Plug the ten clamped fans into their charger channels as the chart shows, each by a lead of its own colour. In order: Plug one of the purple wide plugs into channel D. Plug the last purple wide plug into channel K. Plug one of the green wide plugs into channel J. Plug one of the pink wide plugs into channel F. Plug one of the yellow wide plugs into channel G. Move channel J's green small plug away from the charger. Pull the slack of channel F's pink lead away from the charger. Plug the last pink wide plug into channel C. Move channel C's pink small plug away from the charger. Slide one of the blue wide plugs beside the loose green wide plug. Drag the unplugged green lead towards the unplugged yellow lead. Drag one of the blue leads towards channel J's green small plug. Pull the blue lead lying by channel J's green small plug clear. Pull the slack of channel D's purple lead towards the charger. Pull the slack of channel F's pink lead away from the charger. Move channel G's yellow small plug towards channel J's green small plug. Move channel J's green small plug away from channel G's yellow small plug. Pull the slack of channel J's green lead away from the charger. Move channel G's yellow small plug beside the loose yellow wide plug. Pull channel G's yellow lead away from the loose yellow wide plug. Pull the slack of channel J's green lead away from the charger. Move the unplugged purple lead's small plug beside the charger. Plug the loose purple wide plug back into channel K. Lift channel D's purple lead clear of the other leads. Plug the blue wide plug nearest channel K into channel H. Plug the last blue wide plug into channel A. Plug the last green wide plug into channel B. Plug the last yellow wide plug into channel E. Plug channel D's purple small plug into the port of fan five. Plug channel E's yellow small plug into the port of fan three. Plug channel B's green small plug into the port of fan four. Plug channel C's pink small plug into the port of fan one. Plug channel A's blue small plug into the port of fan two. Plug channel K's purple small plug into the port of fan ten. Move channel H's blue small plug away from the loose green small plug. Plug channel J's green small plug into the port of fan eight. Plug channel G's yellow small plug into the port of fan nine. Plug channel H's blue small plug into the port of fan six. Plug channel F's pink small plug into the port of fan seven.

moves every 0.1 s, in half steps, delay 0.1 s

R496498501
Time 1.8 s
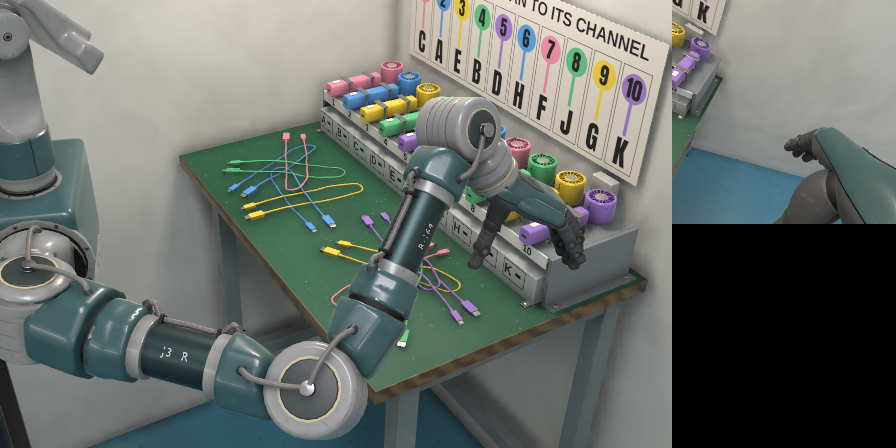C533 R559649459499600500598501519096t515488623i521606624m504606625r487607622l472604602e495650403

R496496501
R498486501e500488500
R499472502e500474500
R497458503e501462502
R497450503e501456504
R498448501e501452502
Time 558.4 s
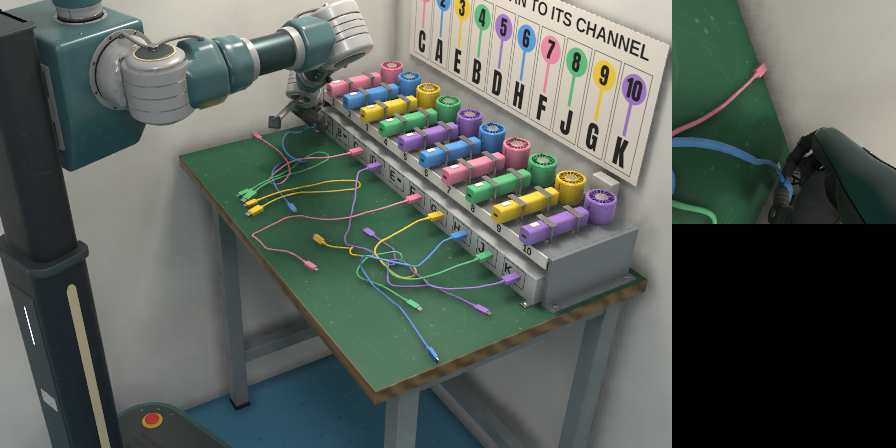C533 R491715680549582529443505582005t518534606i519560608m506546562r490543556l477542551e501622584

R503500503
R503500503
R503500503t501512494i502490495m500499501l501500500
R505500503t501514493i502488493
R505500503t501516492i502486492
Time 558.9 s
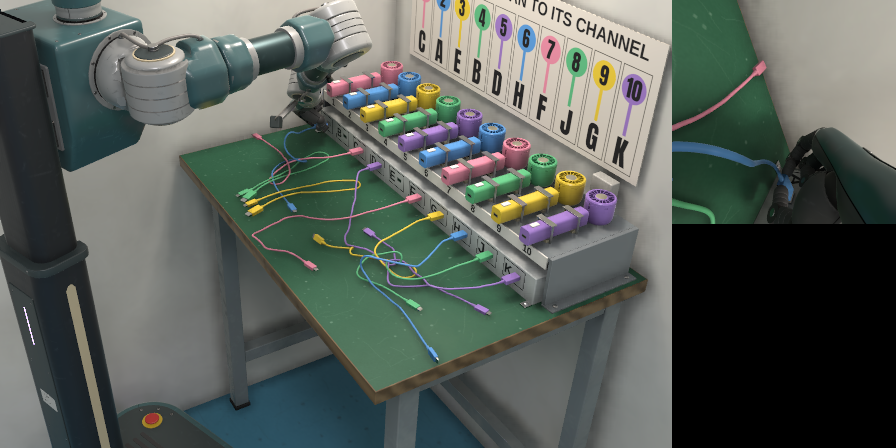C533 R492715680549582529443505582004t519534606i519560608m506545562r490543556l478542551e501622585

R505498503t501518490i502484490
Rt501520488i503483489
Rt501521488i503482489
hold
hold
R503498503
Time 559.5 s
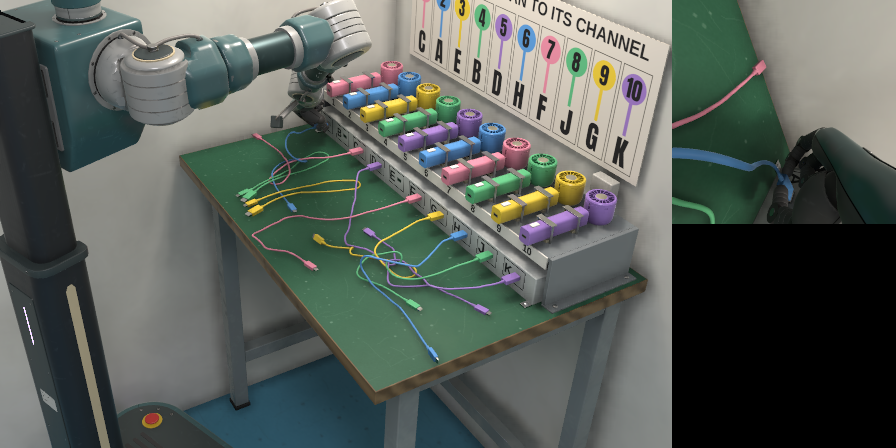C533 R492715680549582529442505582004t519534606i519560608m506545563r490543556l478542551e501622585

R502498506499500498500
R506498505492500494500
R507498502487500491500
R508498506497502497500e494496506
R509498508510502505500e525540473
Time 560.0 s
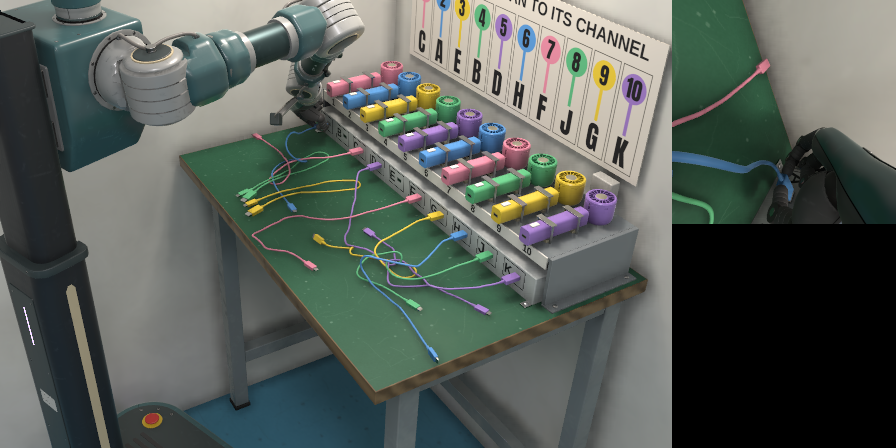C533 R492715681552582525442512581004t520534606i519560608m506545563r490543556l478542551e497618589

R514498504518500511500
R516496504518500511500
R512500505505500503500
R509500510491500492500
R512500511483500484500
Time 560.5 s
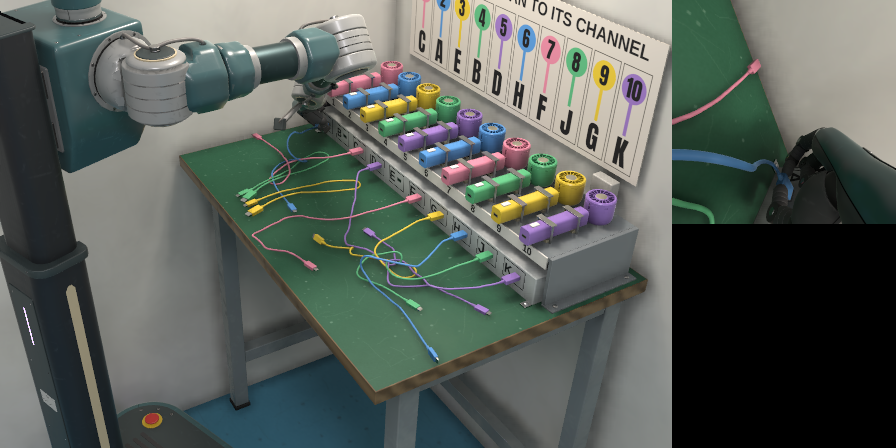C533 R493715681546582533442499582004t520534606i519561608m506545563r490543556l478542551e503627581

R514498506483502486500
R516496506494502495500
R514496506507502504500
R512496505510500505500
R509496502
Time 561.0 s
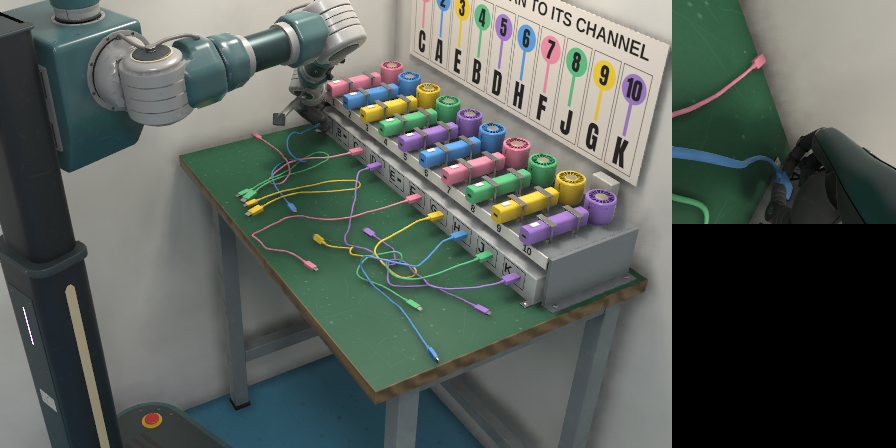C533 R493715682550582528443507582004t522534606i519560608m506545563r490543556l478542551e499621587

R505496503502500499500t498520488i503481488
hold
hold
hold
R504498501
R506498500502502499500
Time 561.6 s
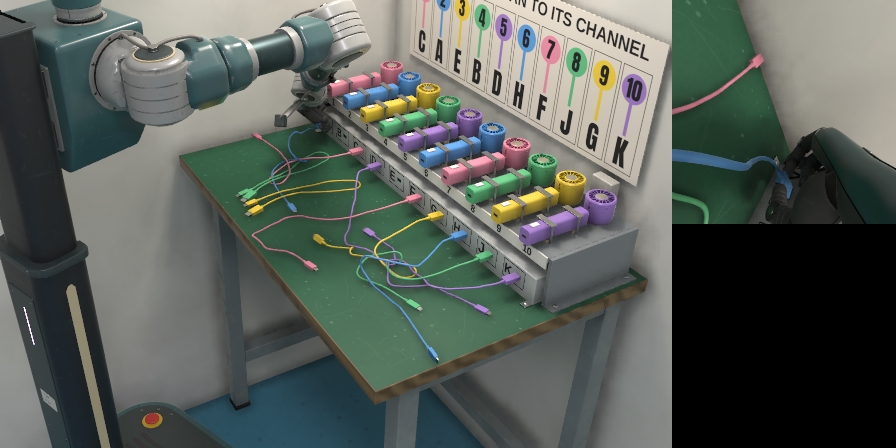C533 R494715682549582529442505582004t521534606i518560608m506545563r490543556l478542551e500623585

R505498503510502505500
R506498506516500512500
R507500504506500505500
R509500503489500491500
R511500507478500482500
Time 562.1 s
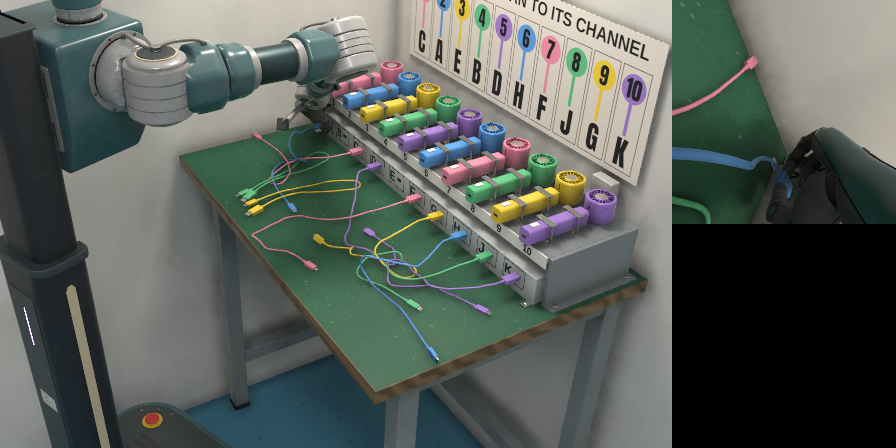C533 R494715682546582533442499582004t521534606i518560608m506545563r490543556l478542551e503628581

R509500510478500482500
R511498509494502494500
R514496504510502505500
R515496502513502509500
R511498501
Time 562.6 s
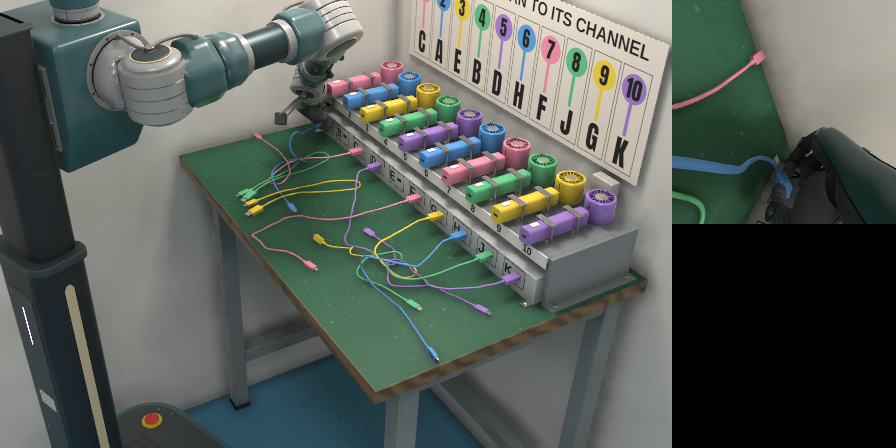C533 R494715682550582528442507582004t522534606i518560608m506545563r490543556l478542551e497620589

hold
hold
Rt499516491i503486491
Rt499506498i501495498
Rt500499500i501500500
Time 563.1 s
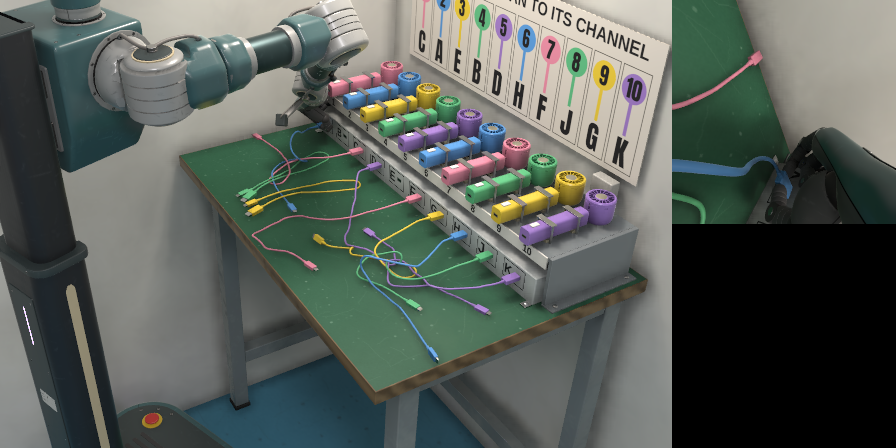C533 R494715682549582529443505582004t521534606i518560607m506545563r490543556l478542551e499622586

Rt500498500i500501500
Rt500497500i500502500
R499498498t500497500i499502500
Ri500502500
Rt500499500
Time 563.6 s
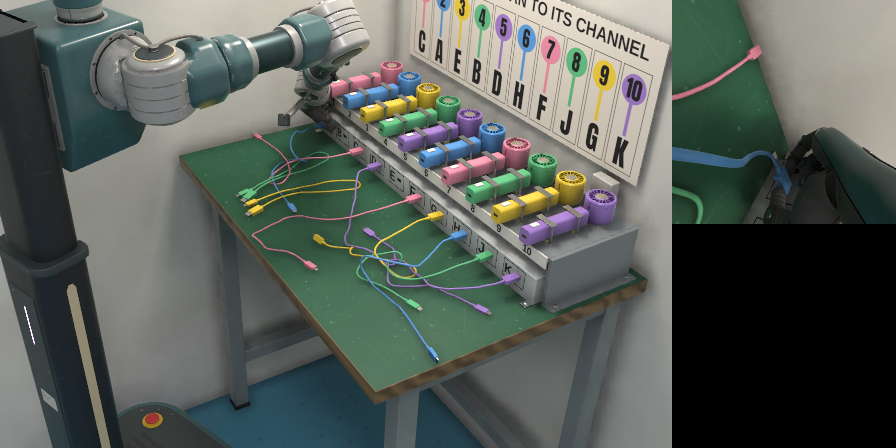C533 R496715683550582529443506582008t521530606i518563608m506545563r490543556l478542551e500622586

R495498497502502501500
R485500492506510505500
R476502484510518505500
R471500480507516504500
R472500483t498500500i499501500m500499505r500498503l501498502
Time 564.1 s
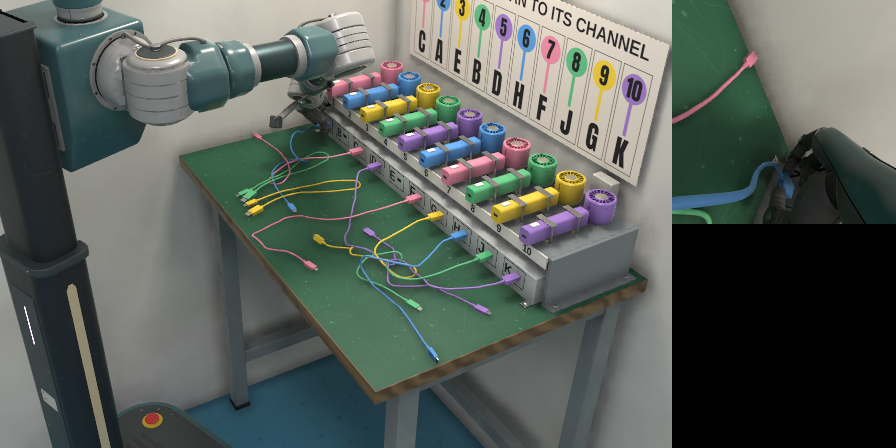C533 R493715681550582528450501586009t521530606i518564608m506545563r490543556l478542551e502627583

R479500492
R489500497t498500500m500499506r500498503l501498503
Rt498499500m500500505r500498503l500499505
Rm500500505r500498504
Rt498503500i500497500m500500505r500500506l500500505
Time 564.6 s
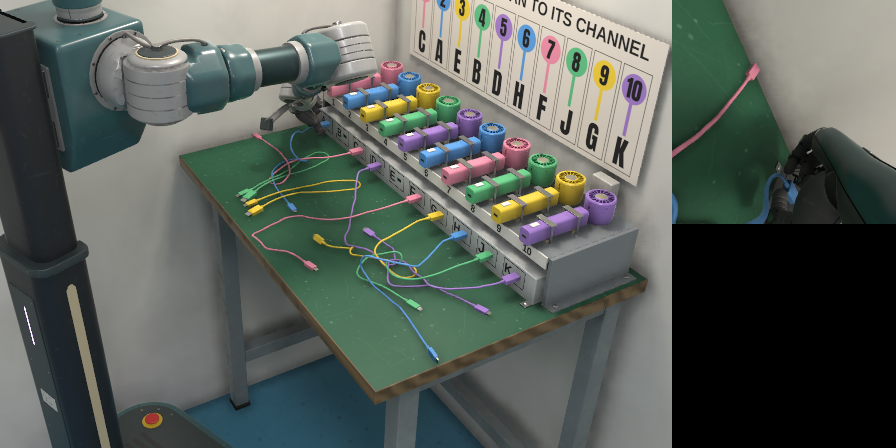C533 R490715679550582528451500587009t519530606i518565608m506543571r490540561l478539556e504629581

Rt499505500i501495500
hold
Ri501495500
Ri500495500
Rt500501500i500495500
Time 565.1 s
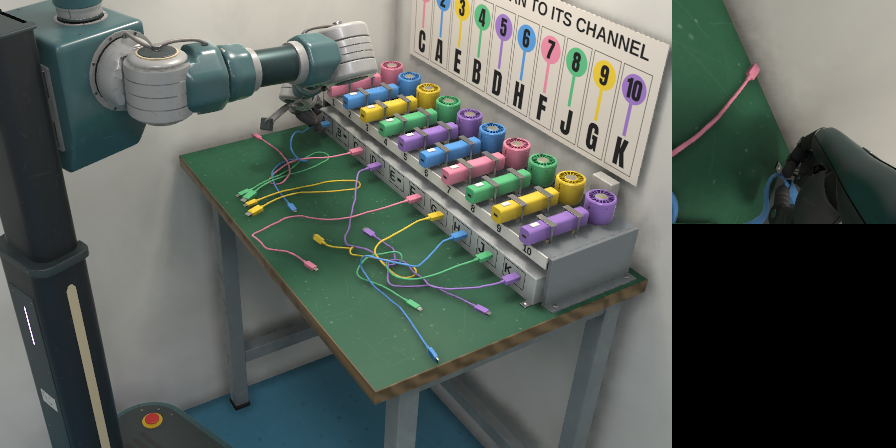C533 R490715679550582528451500587002t517534606i519559608m506543575r490540566l478539560e504629581

Rt500502500i500495500
Rt500503500i501495499
Rt500503500i500500499
Rt500503500
Rt500504500
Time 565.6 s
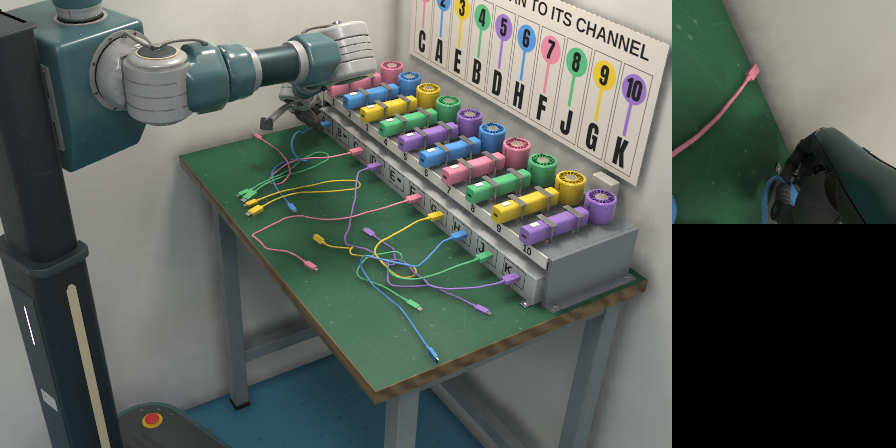C533 R490715679550582528451500587000t518538606i519555608m507543575r490540566l478539560e504629581

Rt500504500
Rt500504500
R498500501t500504500
R501500502t500504500
R503500503t501503497i501496498m500500499
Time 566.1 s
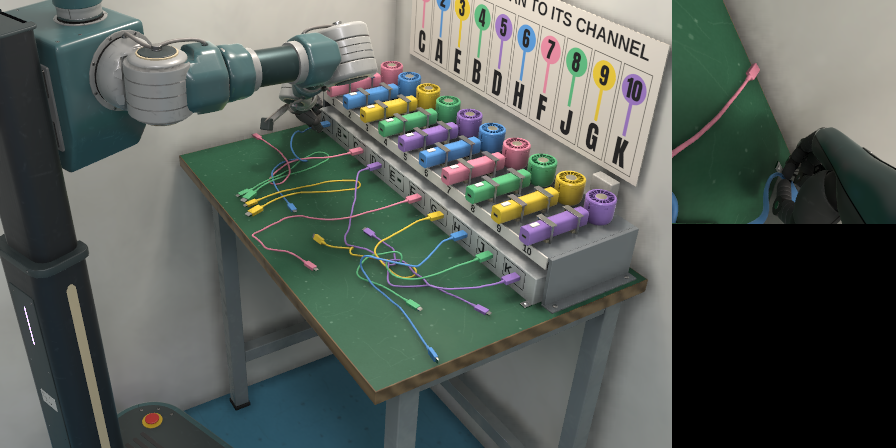C533 R490715679550582528451500587000t517542607i518557608m507543575r490540566l478539560e504629581

R505498503t501509493i502489494m500500497r500500498l501500498
R507498504t503516488i504483489r500500497
R507498504t503520485i504481487m500500497l501500497
R510498505m500500497r500500497
Rm500500497r500500497l500500498
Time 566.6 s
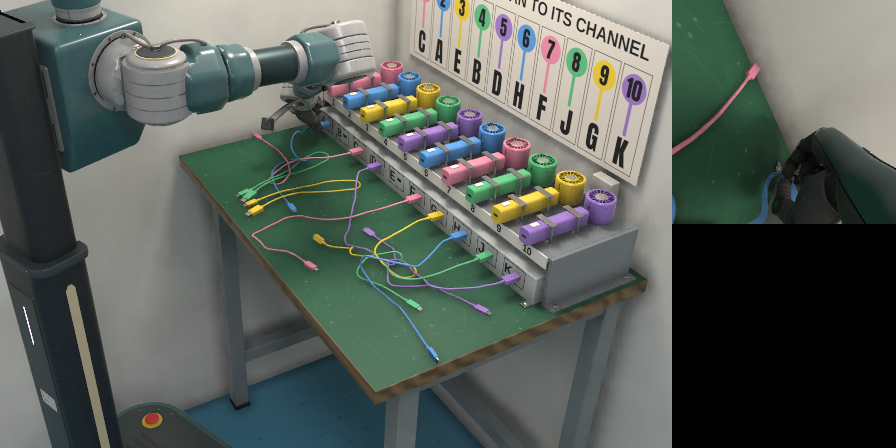C533 R490715680550582528450500587000t519542606i519556607m507544571r490540563l479539557e503629581

R512498505t502520486m500500497l500500498
Rm500500497r500500497l500500498
hold
Rm500500497r500501497l500501498
hold
Rm500500497l500501498
Rt502519487m500501498
Rt501512491i502488492m500500501r500500501l500500501
Rt499499498i500500498m500500506r500498503l501498503
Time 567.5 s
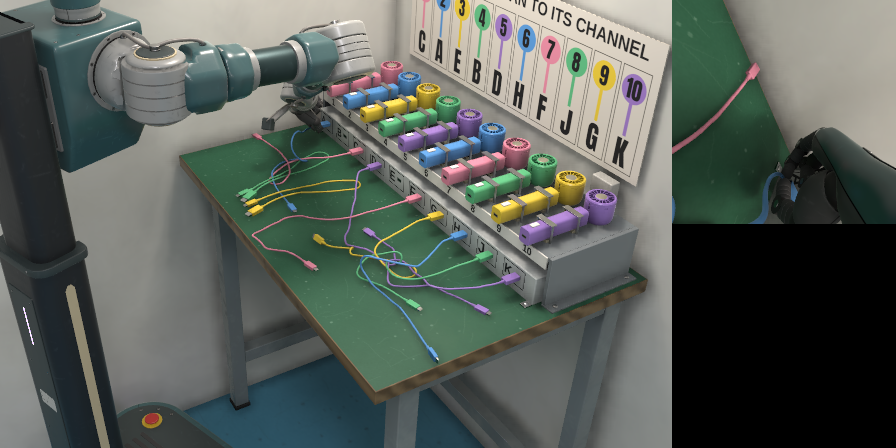C533 R490715680549582528450500587000t519542606i519556607m507544564r490541557l478541552e503629581

Rt498488501i498509500m500499509r500500505l500498506
Rt498486503i498511501m500499508r500500505l500499503
Rt498486504i498510502m500500505r500499503l500500502
Rt498491501i498507502r500500502l501500502
Rt500499499r500500502
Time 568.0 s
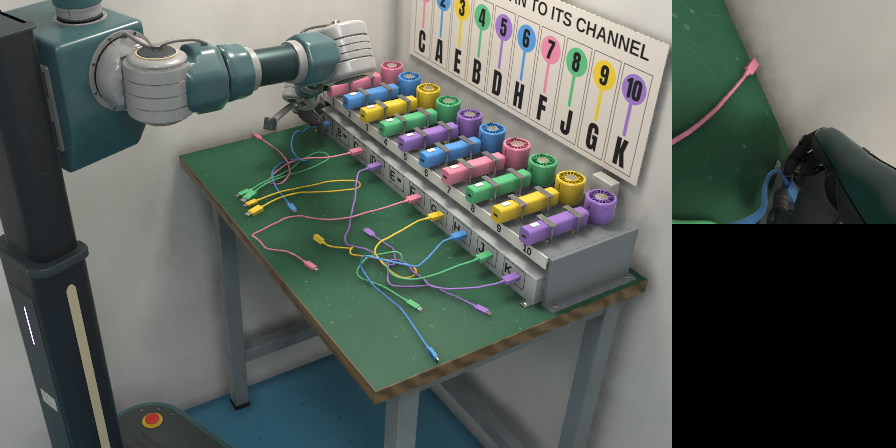C533 R492715680550582528451500587010t517529607i518564606m507543574r490540563l478539557e503629581

Ri500499500
Rt500503500r500500502l500500501
R496496499
R483480493t500501500i500499500
R470462484500502500500
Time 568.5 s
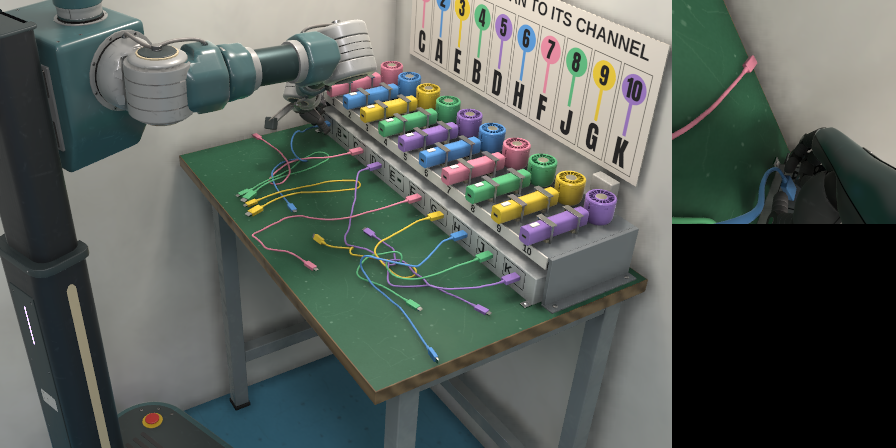C533 R492715680550582528451500587012t517528607i517566608m507543574r490540566l479539559e503629581

R467446468499510504500
R472438454497520509500
R477438446493532512500
R479446446494544514500
R484464453494554516500
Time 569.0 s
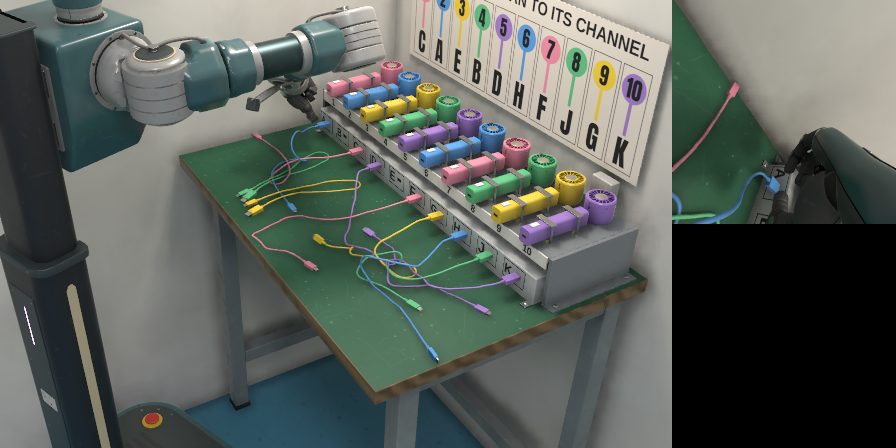C533 R486702671548585520463499593011t517529607i517566608m507543574r490540566l479539559e507620576

R486482460496560516500
R487492464496564514500e487502521
R486494467498564513500
R486492467500564515500
R486492467502564514500
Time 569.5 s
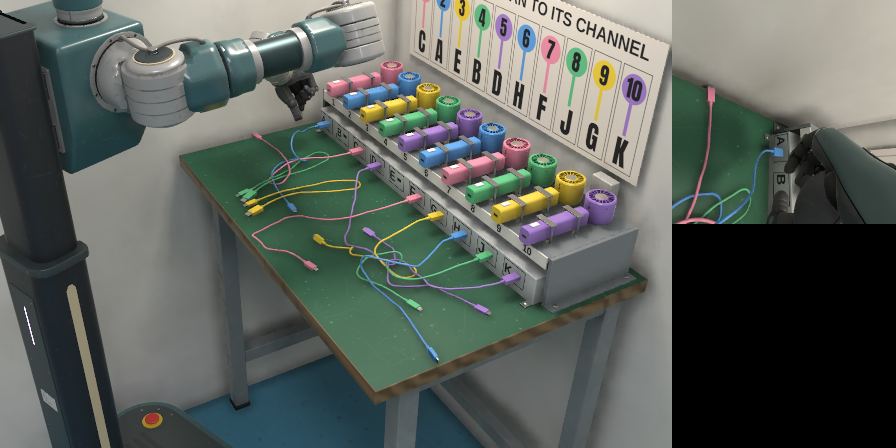C533 R482697660540592494514500599011t517529607i517566608m507543574r490540566l479539559e506619577

R488494466504564513500
R488494466504564513500
R486492467506564513500
R486492467507564510500
R486494467509564510500
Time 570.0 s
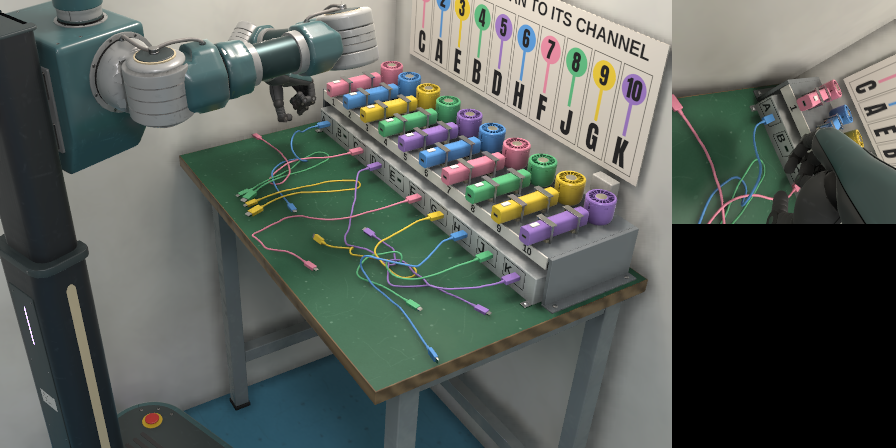C533 R479695651520596481565502576011t517529607i517566608m507543574r490540566l479539559e505622580

R486494467511564509500
R486494467511564507500
R485494465511564507500e493494511
R486492467512564505500
R486492469513564502500
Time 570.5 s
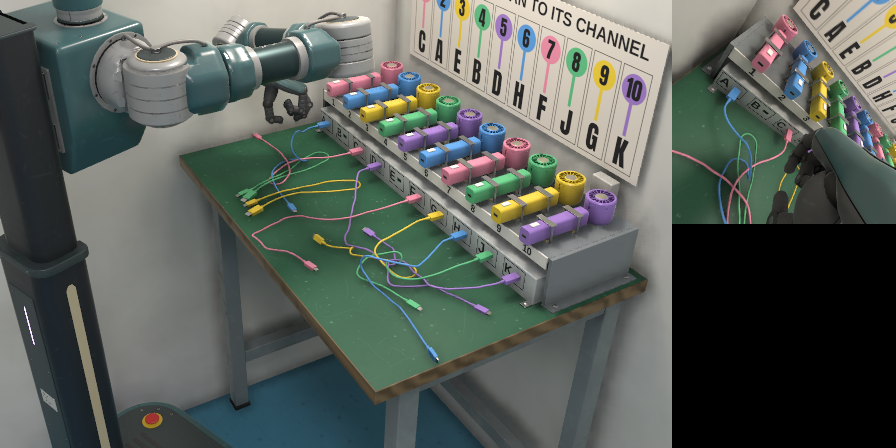C533 R475694642502599485595503530011t517529607i517566608m507543574r490540566l479539559e503625581

R485500471511564503500
R486502473509564502500
R487506477508564498500
R487506479507564496500
R485508479507564496500
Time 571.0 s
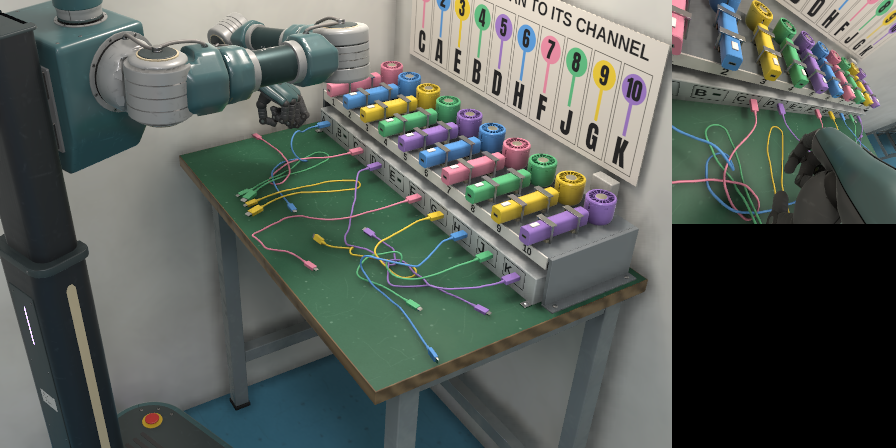C533 R472693636495600495598504479011t517529607i517566608m507543574r490540566l479539559e502630583

R485506479508564498500
R487506479507564496500
R487506479505566494500
R485506479505566494500
R486506481505566494500
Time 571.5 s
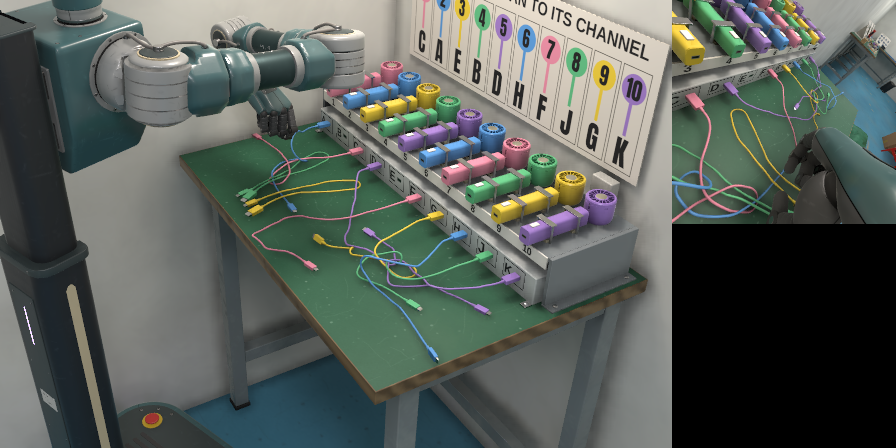C533 R469695630499600504567504426011t517529607i517566608m507543574r490540566l479539559e500633585

R488506481504564493500
R488506481502564493500
R487506479502564493500e498406515
R487506479502564491500
R490500482501566489500
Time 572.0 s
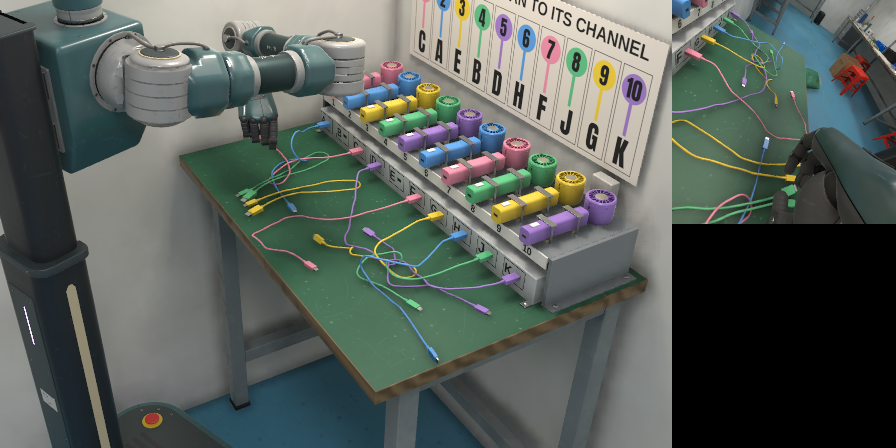C533 R467697626507600505521504402011t517529607i517566608m507543574r490540566l479539559e500631585

R487508479498566494500
R490508482500566494500e512486486
R488510483498566494500e514484485
R488510487498564494500
R488514487499564496500
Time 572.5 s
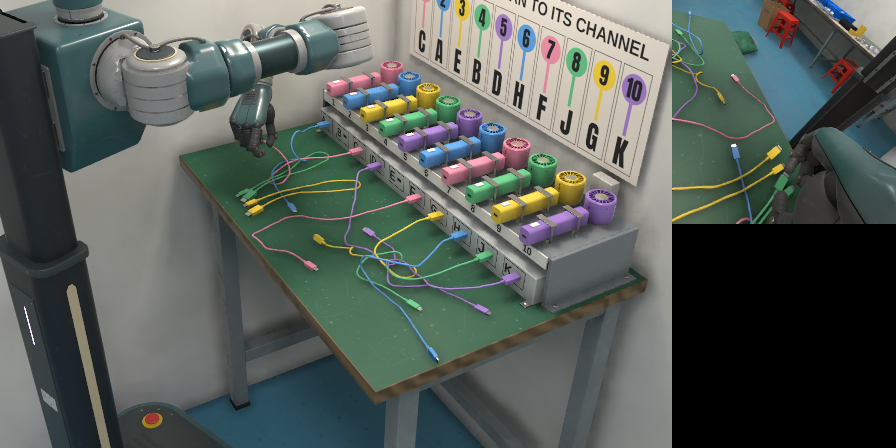C533 R465699620517599497459504409011t517529607i517566608m507543574r490540566l479539559e503623582

R488516489501564498500e524530461
R487518491499560498500
R490514495499540498500
hold
hold
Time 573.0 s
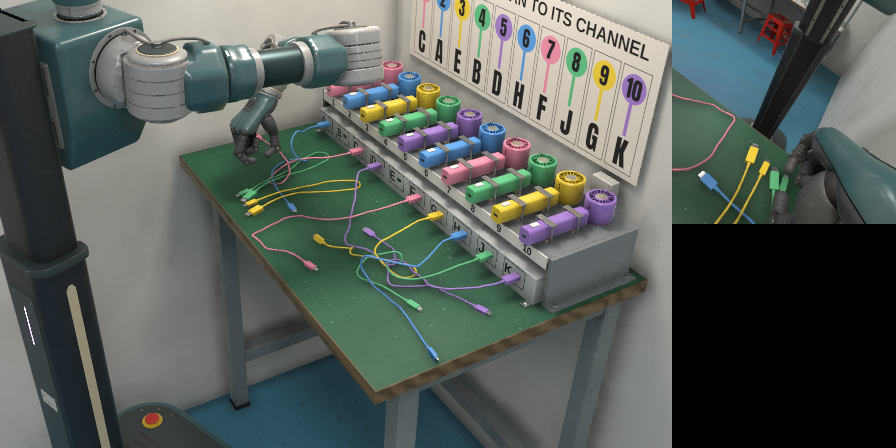C533 R462703617516598488420505441011t517529607i517566608m507543574r490540566l479539559e507628575

hold
R493508498500526500500
R490518495500552500500
R487522491499564498500
R487520491501564498500
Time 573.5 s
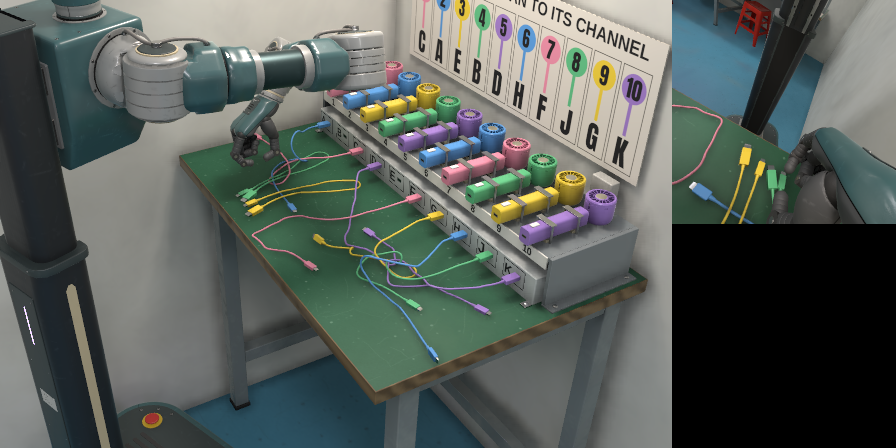C533 R461705617513598485410505456011t517529607i517566608m507543574r490540566l479539559e509629571

R485522492499566498500
R487522491500566500500
R487522491499564498500
R487520491499564498500
R487522491500566500500
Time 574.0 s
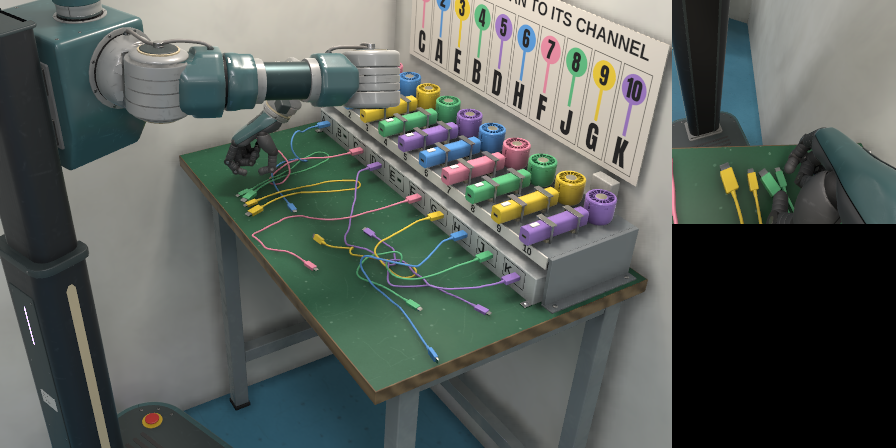C533 R458711615505598479401507512011t517529607i517566608m507543574r490540566l479539559e514632559

R487520491500562500500
R490512495500540500500
hold
R498500501
hold
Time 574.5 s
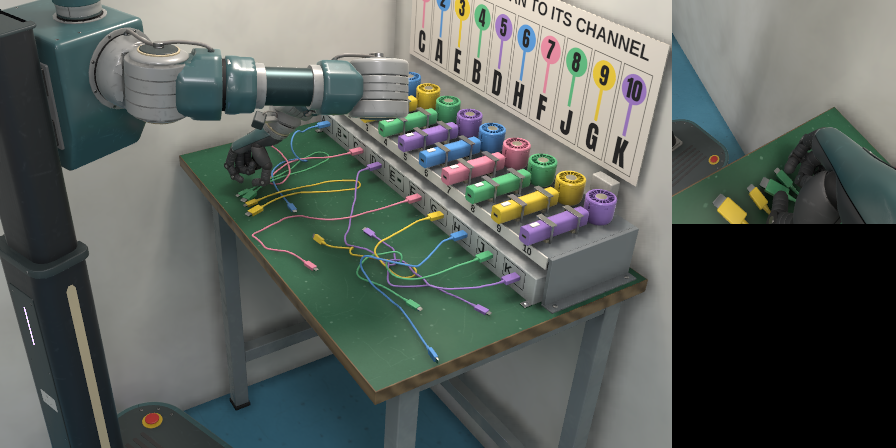C533 R456714613496597478414508551011t517529607i517566608m507543574r490540566l479539559e517632550

hold
hold
R504512505495500489500
R507522510488500483500e491486545
R505524509491498484500
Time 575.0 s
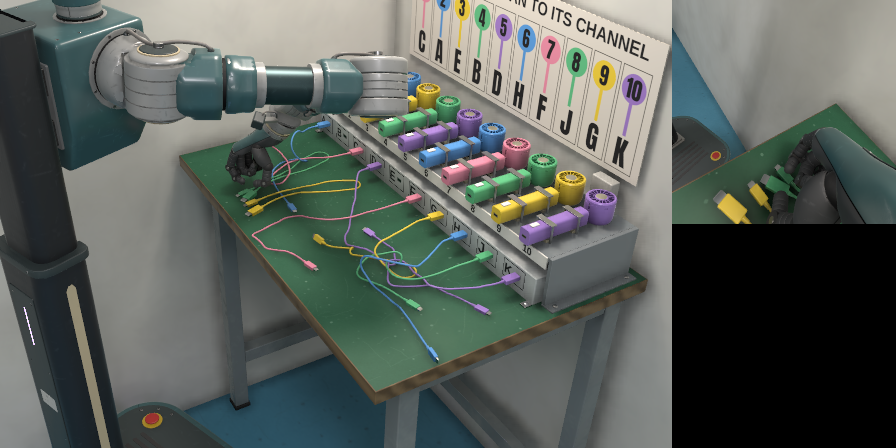C533 R457716613500597476415513550011t517529607i517566608m507543574r490540566l479539559e516631551

R499518504
R498514499499500498500
R498510499
R498506499
R498502501
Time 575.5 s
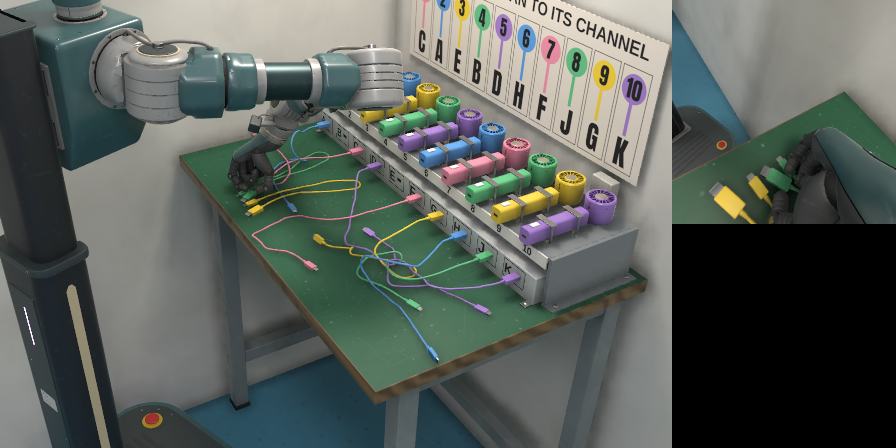C533 R458720614505596473415518550011t517529607i517566608m507543574r490540566l479539559e515631557

hold
hold
R498502499
R498504499
R498504499
